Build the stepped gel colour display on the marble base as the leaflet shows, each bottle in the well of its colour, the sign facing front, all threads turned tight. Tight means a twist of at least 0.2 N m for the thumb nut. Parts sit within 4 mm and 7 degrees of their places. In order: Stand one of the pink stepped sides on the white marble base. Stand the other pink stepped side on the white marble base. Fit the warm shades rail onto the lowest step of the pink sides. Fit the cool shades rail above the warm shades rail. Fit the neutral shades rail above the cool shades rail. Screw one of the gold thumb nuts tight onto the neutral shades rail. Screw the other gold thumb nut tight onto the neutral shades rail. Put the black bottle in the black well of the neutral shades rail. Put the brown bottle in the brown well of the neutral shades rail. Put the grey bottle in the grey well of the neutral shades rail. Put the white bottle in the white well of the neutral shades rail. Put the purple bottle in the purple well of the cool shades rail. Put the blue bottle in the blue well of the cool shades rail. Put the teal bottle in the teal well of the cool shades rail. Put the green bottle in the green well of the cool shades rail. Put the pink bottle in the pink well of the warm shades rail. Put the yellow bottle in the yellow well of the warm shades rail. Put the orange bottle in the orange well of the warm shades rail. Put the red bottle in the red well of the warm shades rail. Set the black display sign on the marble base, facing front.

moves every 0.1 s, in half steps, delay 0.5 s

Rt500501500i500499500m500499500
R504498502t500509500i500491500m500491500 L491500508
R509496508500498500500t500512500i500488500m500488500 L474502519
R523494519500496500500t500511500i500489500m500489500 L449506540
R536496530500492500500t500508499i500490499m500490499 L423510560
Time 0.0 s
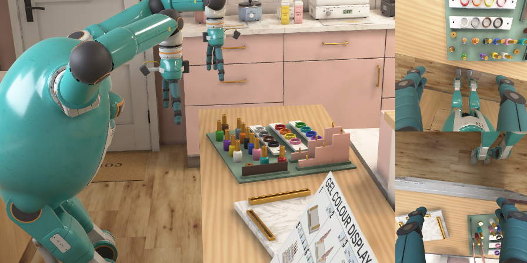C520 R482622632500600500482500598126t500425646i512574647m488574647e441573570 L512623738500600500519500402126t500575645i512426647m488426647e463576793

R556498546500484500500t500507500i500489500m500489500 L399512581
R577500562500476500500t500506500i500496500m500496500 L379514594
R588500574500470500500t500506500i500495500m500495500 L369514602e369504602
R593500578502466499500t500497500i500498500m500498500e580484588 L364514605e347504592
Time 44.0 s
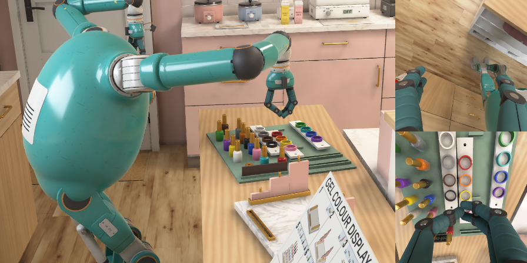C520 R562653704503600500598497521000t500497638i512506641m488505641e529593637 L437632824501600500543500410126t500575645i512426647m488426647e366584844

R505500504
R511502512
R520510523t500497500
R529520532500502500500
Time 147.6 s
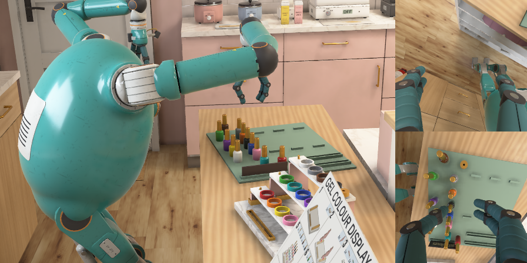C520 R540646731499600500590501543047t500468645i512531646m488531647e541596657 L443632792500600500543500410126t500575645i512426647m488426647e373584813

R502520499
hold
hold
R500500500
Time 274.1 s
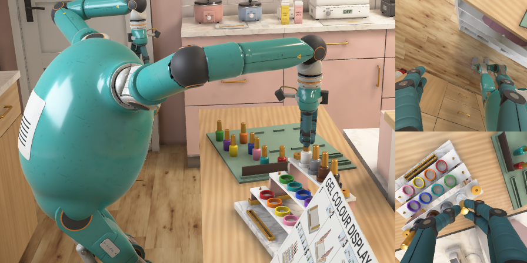C520 R565635602499600508524492597004t500491646i512513647m488512646e496578572 L443632792500600500543500410126t500575645i512426647m488426647e372584813

Rt500499500i500501500m500501500
Rt500498500i500502500m500502500
R500498500t500497500i500503500m500503500
R500496500t500495500i500504500m500505500
R500486500t500485499i500513499m500514499
R499474503i500511499m500513500
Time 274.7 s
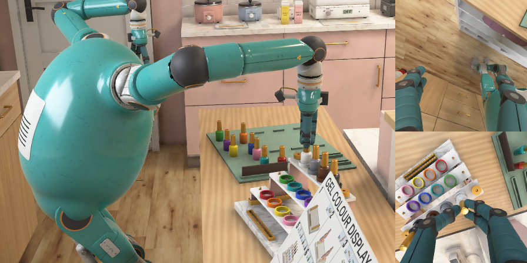C520 R565636602499600508523492597005t500491646i512514647m488513646e496578572 L443632792500600500543500410126t500575645i512426647m488426647e372584813

R493458516i500506499m500507500
R486448536t500496500i500501500m500501500
R469468575
R456496608500498500500m500499500
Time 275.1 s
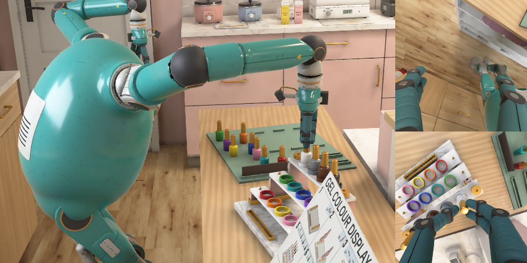C520 R565635602499600508523492597014t500486646i512518647m488517646e496578572 L443632792500600500543500410126t500575645i512426647m488426647e372584813

R447520622500496500500
R446532623500494500500
R447538622500494500500
R447540622500494500500
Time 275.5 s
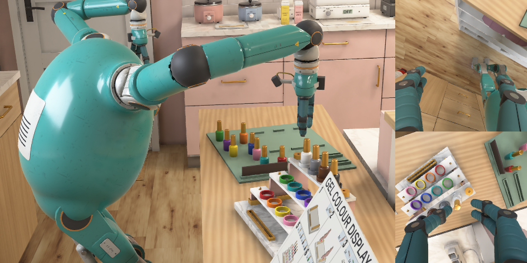C520 R563626607499600508524492597034t500474645i512526646m488526646e496578572 L443632792500600500543500410126t500575645i512426647m488426647e372584813

R447540622500492500500e578540543
R447538622501492502500
R447536622501492502500
R447538622500492500500
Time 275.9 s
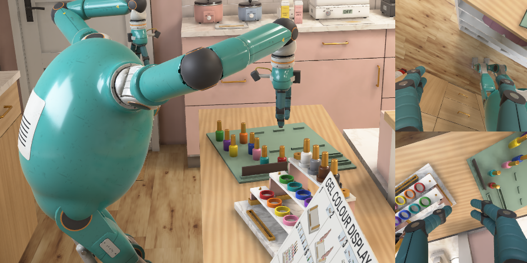C520 R552631633500600507520494598034t500474645i512525646m488525646e501580574 L443632792500600500543500410126t500575645i512426647m488426647e373584813

R449538621502494499500
R449538621502494499500e571538616
R447538622500494500500
R448538619500494500500
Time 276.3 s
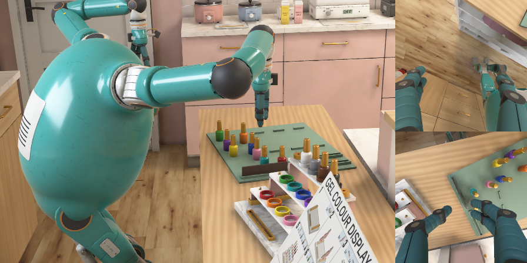C520 R541639660499600506515495599034t500474645i512525646m488525646e518589583 L443632792500600500543500410126t500575645i512426647m488426647e373584813

R453538607500494500500
R461536589
R475532558
R489528525
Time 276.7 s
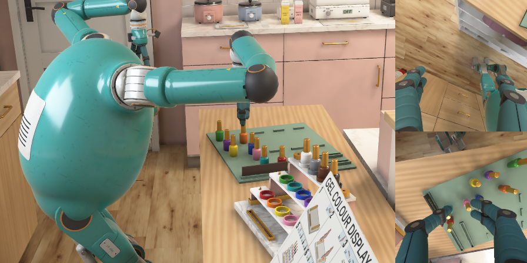C520 R530648686500600505510495599034t500474645i512525646m488525646e536599606 L443632792500600500543500410126t500575645i512426647m488426647e373584813

R497518506
hold
hold
hold
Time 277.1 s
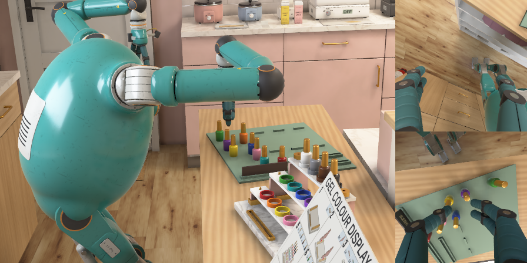C520 R521656708500600504507496600034t500474645i512525647m488525646e543606633 L443632792500600500543500410126t500575645i512426647m488426647e373584813

hold
R502506499500498500500t500504500i500496500m500497500
R502514499t500505500i500495500m500496500
R502526499t500505500i500495500
R500534500t500505500i500495500m500496500
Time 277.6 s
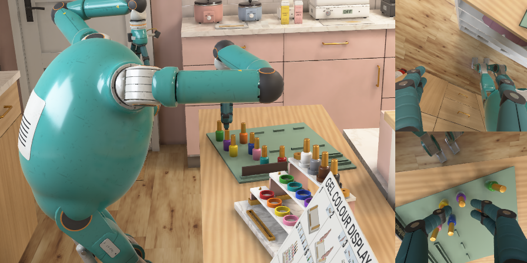C520 R520659710500600504507496600034t500474645i512525647m488525646e543609637 L443632792500600500543500410126t500575645i512426647m488426647e373584813

R500530500t500505500i500495500m500496500
R500520500t500505500i500495500m500496500
R500510500502500499500t500505500i500495500m500496500
Rt500505500i500495500m500496500
Rt500505500i500495500m500496500
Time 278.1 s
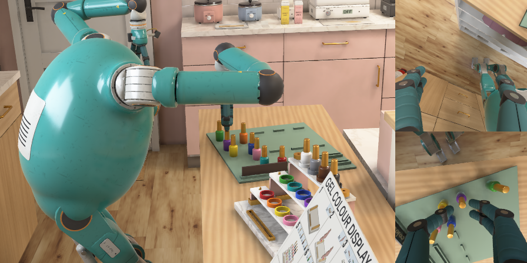C520 R520662710500600504506496600026t500478645i512521647m488522646e543611636 L443632792500600500543500410126t500575645i512426647m488426647e372584813

Rt500505500i500495500m500496500
Rt500505500i500495500m500496500
Rt500499500i500500499m500496501
Ri500500499m500496500
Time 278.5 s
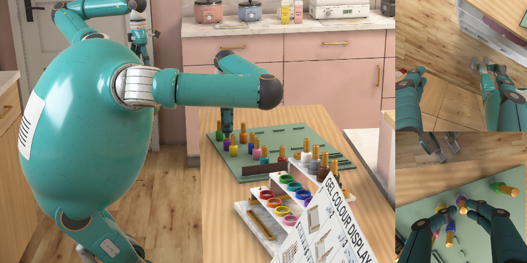C520 R520667710500600505506495600016t500484645i512516647m488518646e543614636 L443632792500600500543500410126t500575645i512426647m488426647e372584813

Rt500504498i500496498m500499499
Rt500509497i500493498m500498498
Rt500510496m500498498
Rt500508497m500496498
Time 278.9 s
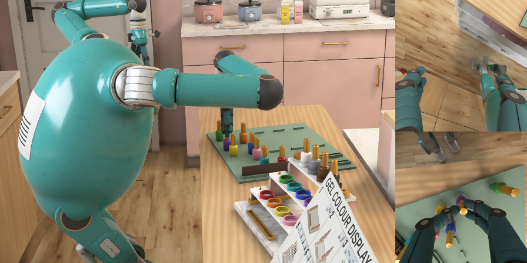C520 R520667710501600505506495600007t500489646i512512647m488514646e543614636 L443632792500600500543500410126t500575645i512426647m488426647e372584813

hold
hold
hold
R500488500
